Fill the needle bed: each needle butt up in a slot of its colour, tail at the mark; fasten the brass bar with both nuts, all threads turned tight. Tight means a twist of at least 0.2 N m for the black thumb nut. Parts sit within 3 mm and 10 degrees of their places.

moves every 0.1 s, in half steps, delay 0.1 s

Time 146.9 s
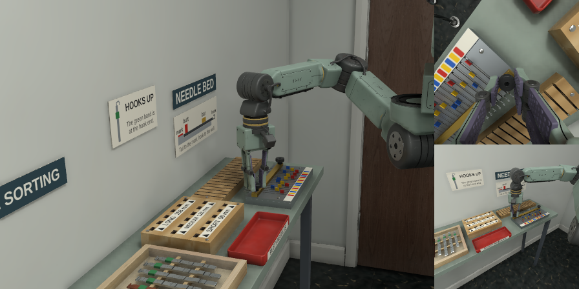C516 R521614562500600500404500472023e591556619

R499502501500622500500e500500500
R499502501500620500500e499504501
R499502501500618500500e500500500
R499502501500620500500e497504500
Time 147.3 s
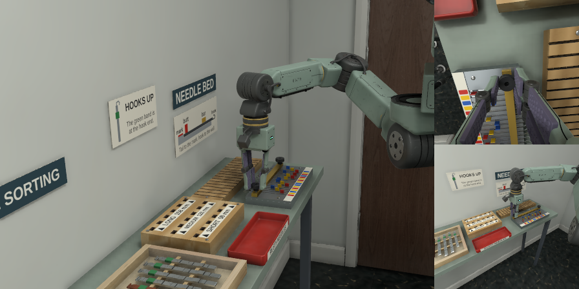C516 R521615562500600500423500564023e591555619

R499500501500622500500e500500500
R500500503500620500500e501504501
R500500503500622500500e503498500
R500500503500622500500e501502501
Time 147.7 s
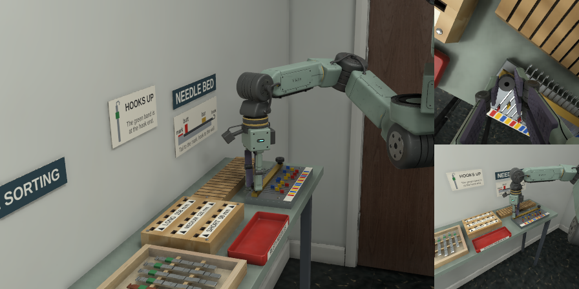C516 R521615562500600500499500600023e591555619

R500500503500624500500e501500501
R500500503500620500500e500506503
R501500501500620500500e503498500
R501500501500622500500e501502501
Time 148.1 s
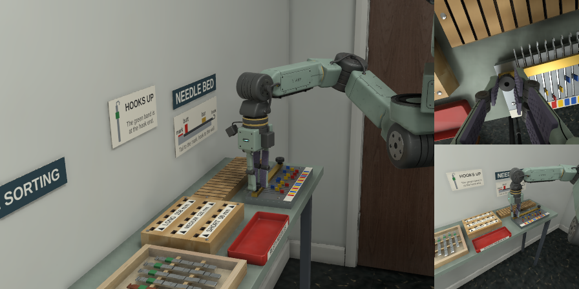C516 R520615562500600500577500564023e590555619

R501500501500620500500e503498500
R501500501500620500500e507484496
R501500501500622500500e504494499
R501500501500614500510e504494499
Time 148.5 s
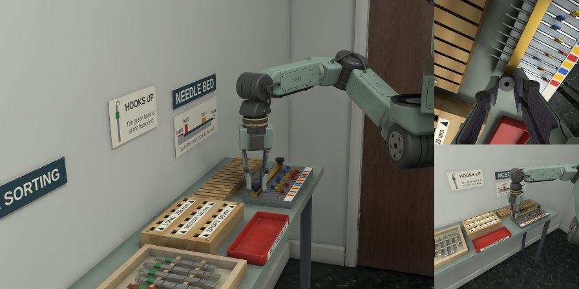C516 R520615562500600500600500493023e591554619

R501500501500572500508
R501500501500530500500
hold
hold
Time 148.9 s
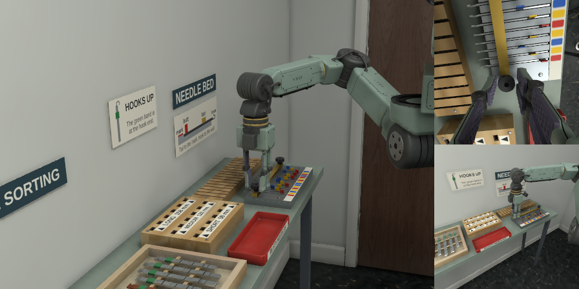C516 R521615562500600500587500451031e592552618

hold
R499500499500450500500
R499500499500402500500
R500500500500378500500e486552514
R501500501500380500500
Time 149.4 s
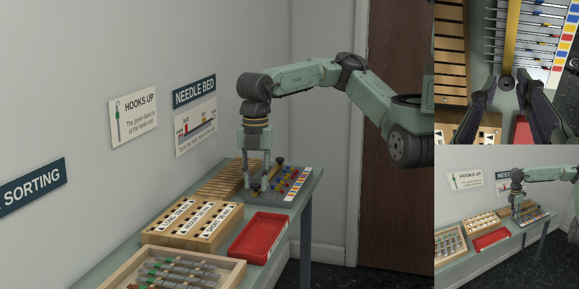C516 R520615562500600500600500494031e590559620

R500500500500380500500
R500500500500380500500
R500500500501378501500
R500500500501378501500e496510501
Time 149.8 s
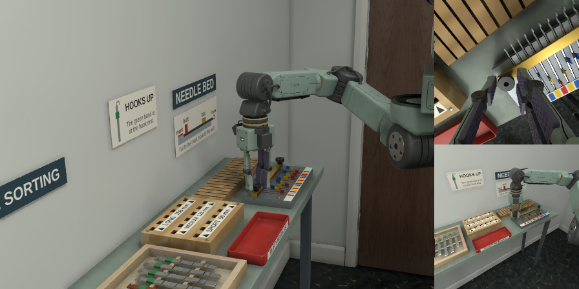C516 R521615562500600500576500565031e588566621

R500500500500378500500
R500500500500378500500e500500500
R500502500500378500500e501496499
R500500500500380500500e499498499
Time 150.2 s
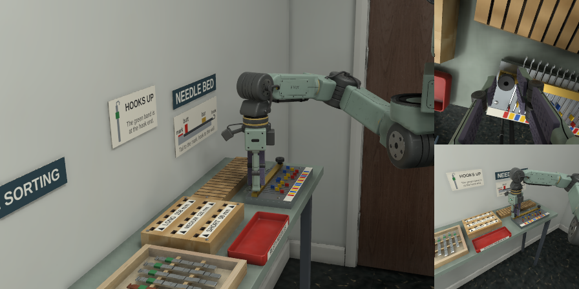C516 R521615562500600500488500599031e587568622

R500498500500378500500e501494499
R499500501500376500500
R500500500500378500500e501492499
R500500500500380500500
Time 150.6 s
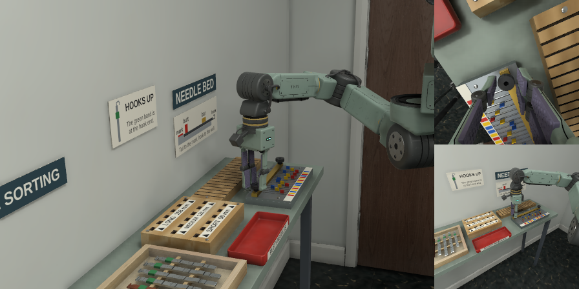C516 R521615562500600500416500554031e587568622

R500500500500378500500e500498500
R500500500500378500500e500500500
R500500500500378500500e500500500
R500500500500378500500e503494500
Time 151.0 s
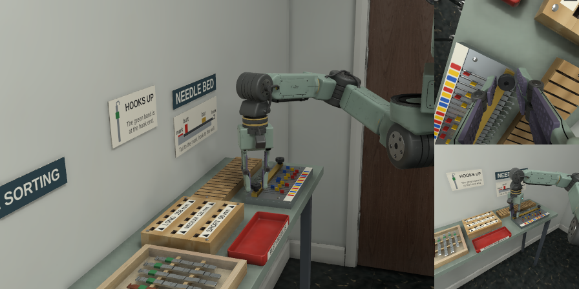C516 R520615562500600500402500481031e587568622

R500500500500380500500
R500498500500380500500e500498500
R500500500500378500500e503494500
R500500500500380500500
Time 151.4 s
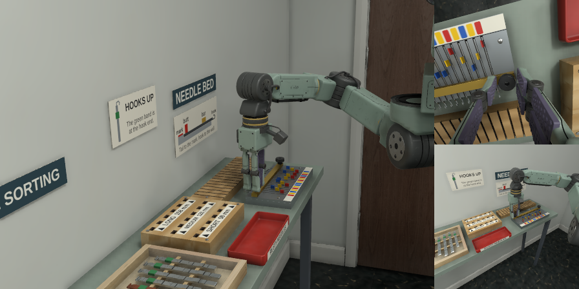C516 R521614562500600500463500407031e587567622

R500500500500380500500
R500500500500386500469
R500500500500428500500
hold
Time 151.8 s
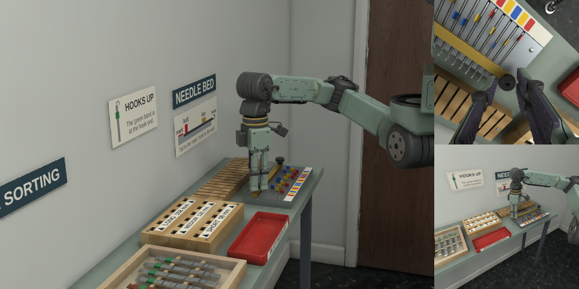C516 R521614562500600500542500409027e585574622

hold
hold
hold
hold
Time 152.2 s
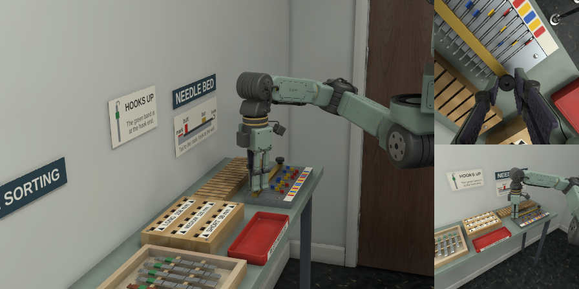C516 R521614562500600500547500412023e585574622

hold
R500500500500548500500
R500500500500596500500
R500500500501620501500
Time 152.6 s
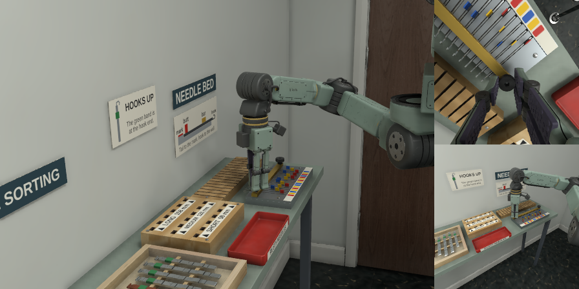C516 R521614562500600500526500403023e586571622

R499500501500620500500
R499500501500620500500
R499500501500622500500e514450492
R499500501501624501500
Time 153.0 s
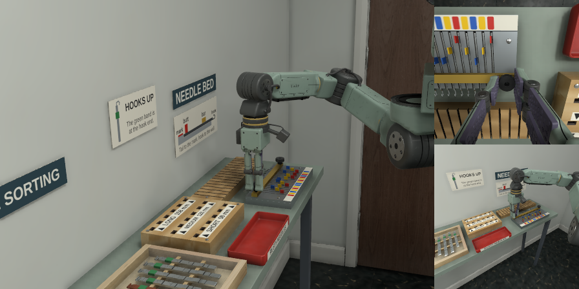C516 R521614562500600499443500417023e589562621

R499500501501622501500
R499500501500620500500
R499500501500620500500e504486496
R499500501500622500500e500496497
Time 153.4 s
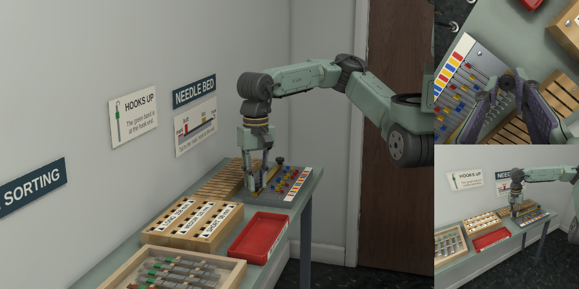C516 R521614562500600500402500480023e591555619

R500500503500620500500e501504501
R500500503500624500500e501496499
R500500503501624499500e497502500
R500500503501620499500e499496499
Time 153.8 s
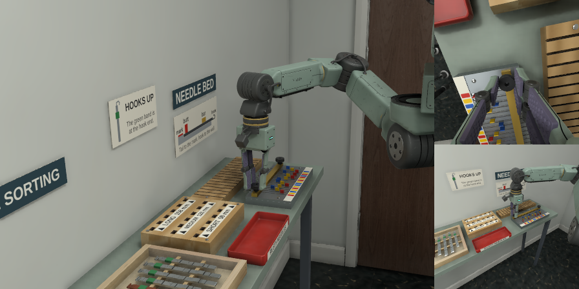C516 R521614562499600500429500570023e591555619

R500500503500622500500e499504501
R500500503500622500500e499506501
R500500503500622500500e499506501
R501500501499620499500e500502500
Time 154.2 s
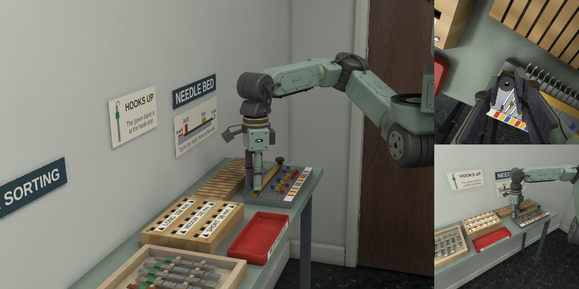C516 R520615562499600500498500600023e591555619

R501500501499622499500e500500500
R501500501500620500500e503490497
R501500501500620500500e501498499
R501500501500620500500e499506501
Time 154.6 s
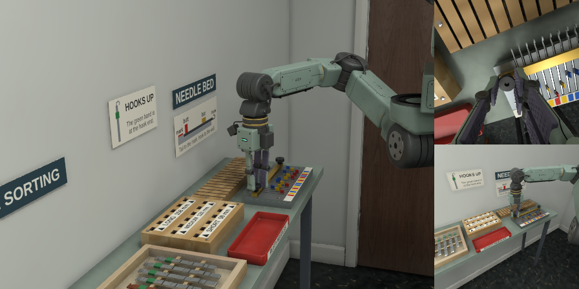C516 R520615562500600500582500557023e591555619

R501500501500620500500e499506501
R501500501500622500500
R500500500500612500510e509466489
R500500500500574500508
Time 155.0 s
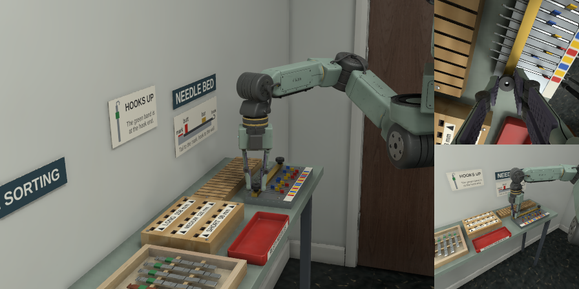C516 R520615562500600500597500474023e592552618

hold
hold
hold
hold
R500500500500452500500
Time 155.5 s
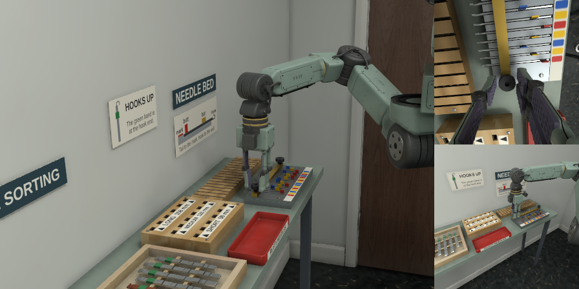C516 R520615562500600500589500454031e592550618

R500500500500404500500
R500500500500382500500
R500500500500378500500e486552514
R500500500500380500500
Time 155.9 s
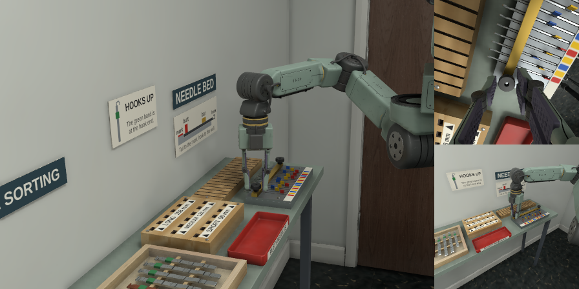C516 R521614562500600500598500517031e590559620

R500500500500378500500
R500500500500382500500
R500500500500380500500
R500500500500378500500e494510500
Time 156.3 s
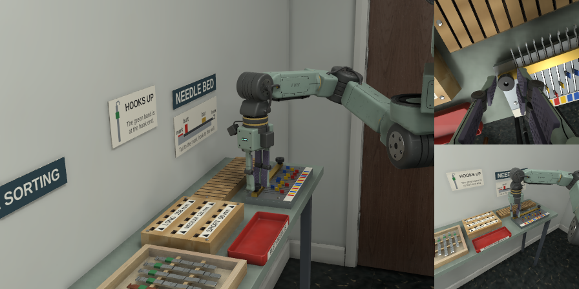C516 R521614562500600499550501587031e587568622

R500502500501378501500
R500500500501380501500e504488499
R500500500500382500500
R500500500500378500500e499498499
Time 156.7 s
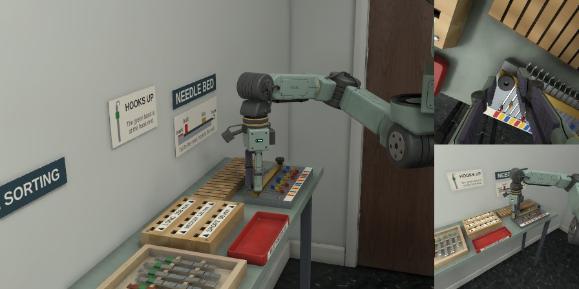C516 R520615562500600500466500594031e587568622

R500502500500378500500e499498499
R500500500500380500500
R500500500500382500500e503494500
R500500500500378500500
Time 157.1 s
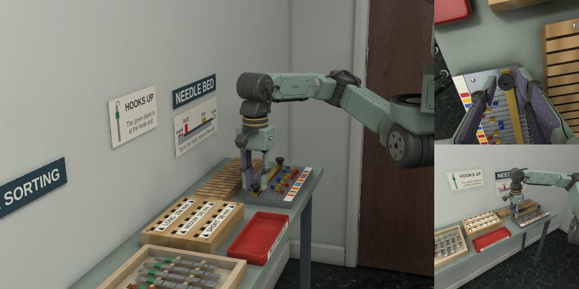C516 R521615562500600500406500534031e587568622

R501500501501380501500e500494497
R500500500500378500500e503494500
R500500500500380500500
R500500500500380500500e500500500
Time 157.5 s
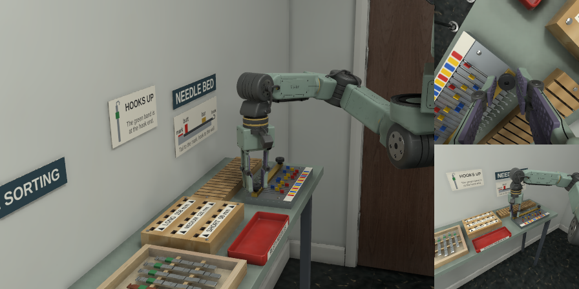C516 R521615562500600500413500450031e587568622

R500500500500378500500
R500500500500378500500e501492499
R499500499500378500500e501492499
R500500500500378500500
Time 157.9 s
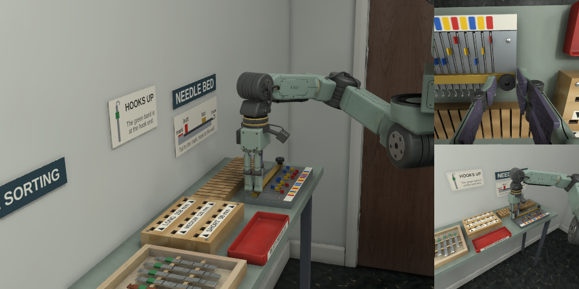C516 R521615562500600500483500401031e587567622

R500500500500388500469
R499500501500426500500
R500500500
hold
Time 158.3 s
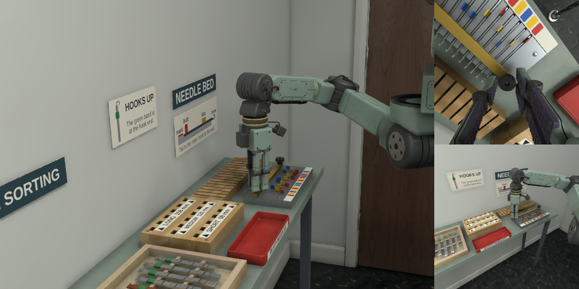C516 R520615562500600499546499411024e586572622

hold
hold
hold
hold
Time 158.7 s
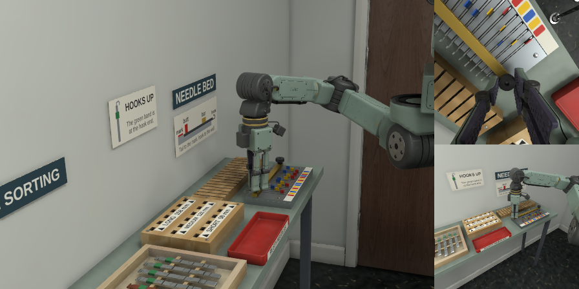C516 R520615562500600500546500411023e586572622

R500500500500548500500
R500500500500596500500
R500500500500618500500
R500500500500620500500
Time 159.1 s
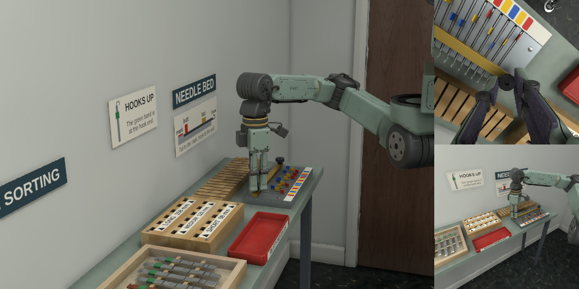C516 R521615562500600500514500401023e587569622

R500500500500622500500
R500500500500622500500e513452490
R500500500500622500500
R500500500500620500500
